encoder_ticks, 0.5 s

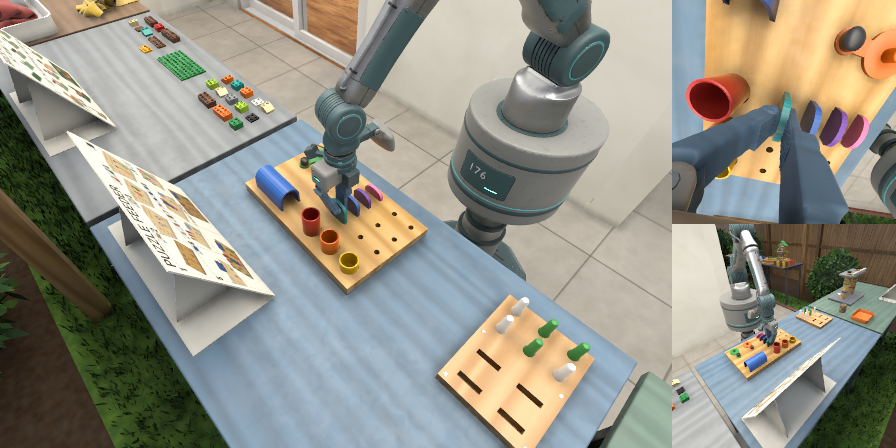R joints 15 42 104 1 35 -105, 555 -140 68, -1 1 -100, -100 1 1, 7. Torso joints 162. Base. Camera 948 294 729, -42 -47 -78, -76 65 1
2221,2521,3233,2057,2443,850,7,162,0,0,2048

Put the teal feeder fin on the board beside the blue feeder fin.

2221,2522,3233,2057,2443,849,22,162,0,0,2048
